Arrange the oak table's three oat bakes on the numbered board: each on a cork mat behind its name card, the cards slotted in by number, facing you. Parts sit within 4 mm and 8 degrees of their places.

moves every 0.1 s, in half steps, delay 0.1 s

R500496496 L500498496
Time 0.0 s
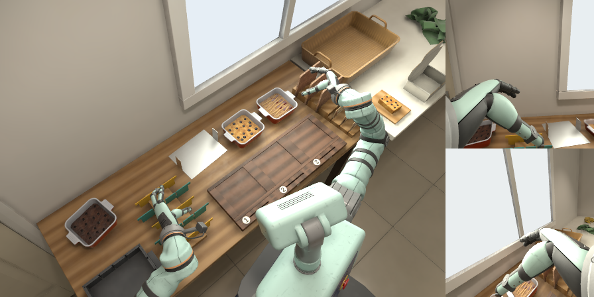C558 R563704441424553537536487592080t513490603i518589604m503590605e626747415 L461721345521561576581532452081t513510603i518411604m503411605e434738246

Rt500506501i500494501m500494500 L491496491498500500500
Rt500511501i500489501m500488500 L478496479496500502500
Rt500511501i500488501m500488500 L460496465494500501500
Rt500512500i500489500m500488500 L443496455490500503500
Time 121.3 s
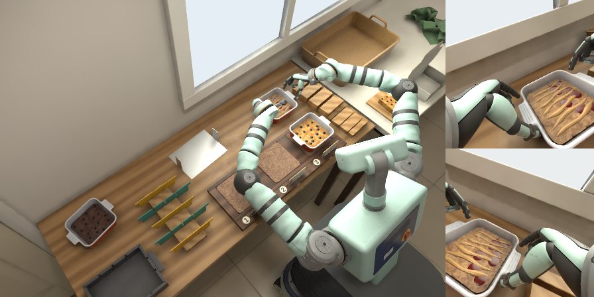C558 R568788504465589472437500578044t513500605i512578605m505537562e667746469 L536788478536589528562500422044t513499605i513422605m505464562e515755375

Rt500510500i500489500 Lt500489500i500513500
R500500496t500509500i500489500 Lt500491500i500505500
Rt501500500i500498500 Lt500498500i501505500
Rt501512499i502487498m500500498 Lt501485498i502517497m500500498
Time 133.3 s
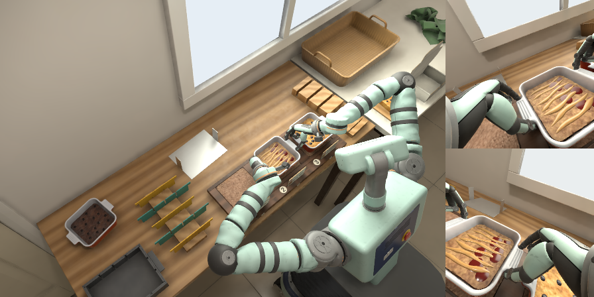C558 R562784433466589470434500575028t512511604i512566605m505537555e657732465 L531784407534589529566500425028t512489605i512434605m505463554e497745310

R510494499 L508496499
R506498499 L506498499
R504502500 L502500500
R502502500 L500502500
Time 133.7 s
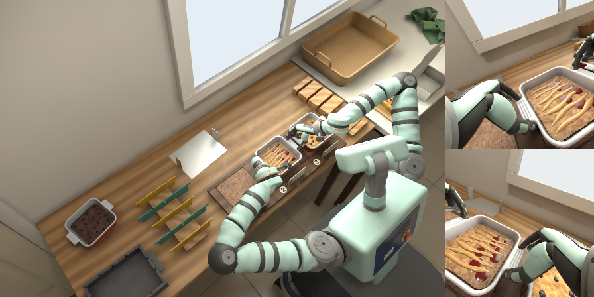C558 R563783433466589470434500576028t512511604i512566605m505538552e659732465 L533783407534589530565500424028t512489605i512434605m505463553e497745310

R502502498 L502502498
R504500498t501518497i502482497 L502500496t501482497i502517497
Rt500499500i500499500 Lt500501500i500501500
Ri500501500 Li500499500
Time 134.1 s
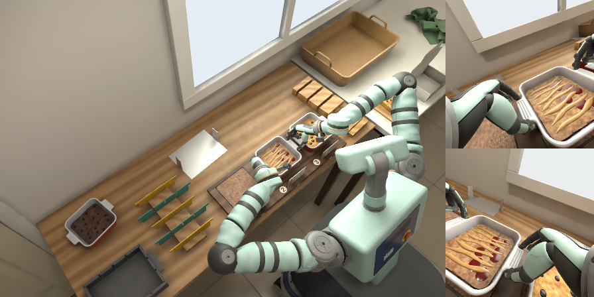C558 R563784434465589470434500576028t512511604i512567605m505538552e658732465 L532784407534589530565500424029t513489605i512434605m505463553e497746310

Rt500498500i500501500 Lt500502500i500499500
Rt500499500i500502500 Lt500501500i500498500
Rt500498500i500502500 Lt500502500i500498500
Rt500492500i500508500m500499504 Lt500508500i500492500m500501503
Rm500498506 Lt500507500m500501506
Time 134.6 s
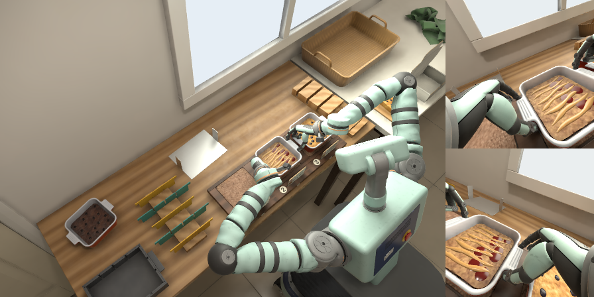C558 R564785434466589470434500576033t512508604i512570605m505538552e658733465 L532785407534589530565500424033t513493605i512431605m505463553e496746310

Rt500496500i501505500m500498506 Lt500504500i501495500m500501506
Ri501501500m500500505 Lm500500505
Rm500501504 Lt500499500m500500504
Rt500501500m500501503
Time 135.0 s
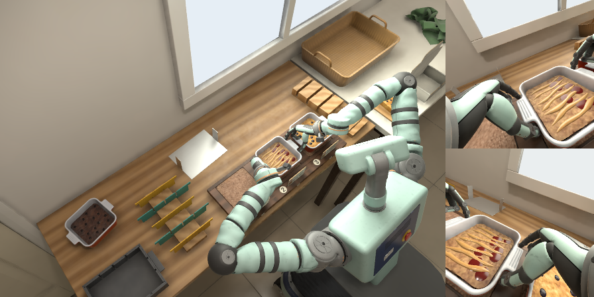C558 R564785434466589470434500576041t512502605i512576605m505536559e658733465 L532785407534589530565500424042t513498605i513424605m505464560e497746310

Rm500500502
hold
Rm500500501
R500486498 L502486500
R500466498e505484493 L502466500
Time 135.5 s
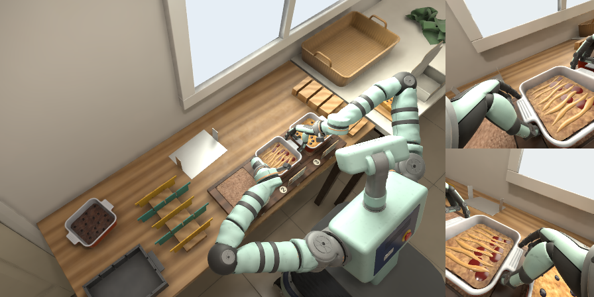C558 R564785434466589470434500576041t512502605i513576606m505536562e658733465 L532785407534589530565500424041t513498605i513424605m505464562e497746310

R487456507500498500500e497480490 L489456505500498500500
R463458520500496500500 L468456514500496500500
R442466531500494500500t500498500i500502500 L447464524500494500500t500502500i500498500
R427476538500494500500 L436474531500494500500
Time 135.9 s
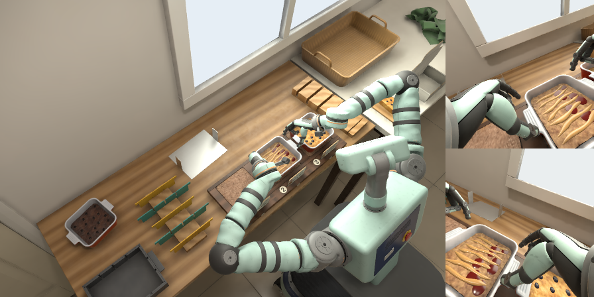C558 R559777436466589470433500575041t512502605i513576606m505537562e657729463 L529777409534589530567500425041t513498605i513424605m505464562e497744310

R419482541502492500500 L430482534500492502500
R416484544502492502500 L425486535500490502500
R414486546500492502500 L423486535502492500500
R412488546500492502500 L421488535502492500500
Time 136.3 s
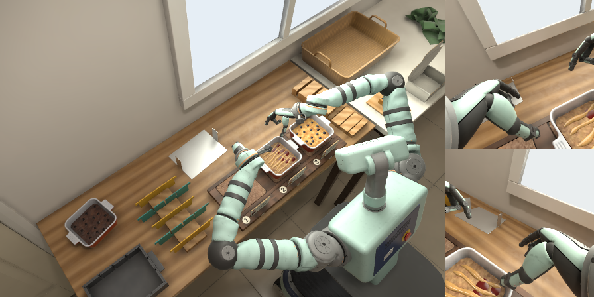C558 R542773445469589468429501570044t512501605i513578606m505537562e645731463 L513773417532589531571499429044t513499605i513422605m505464562e496745314

R412492546502492502500 L423490535500490502500e496506534
R414494546502492502500 L423494537500490502500e497504540
R418496543502494502500 L427496536502490502500
R425504539502494502500 L434502530502492502500
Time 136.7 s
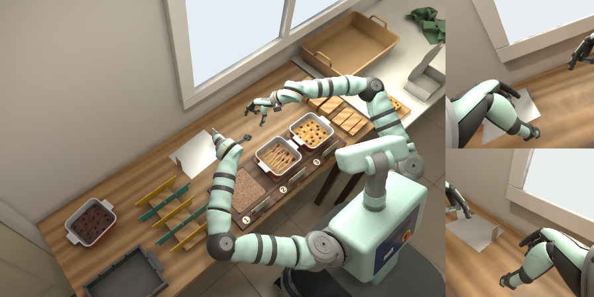C558 R522771456471589465424501565044t512501605i513578606m505537562e627736460 L495771425531589533575499434044t513499605i513422605m505464562e496746321

R440510531 L449508524502494502500
R466516518502498502500 L470514515
R487512509 L487510507502496502500
R498504502
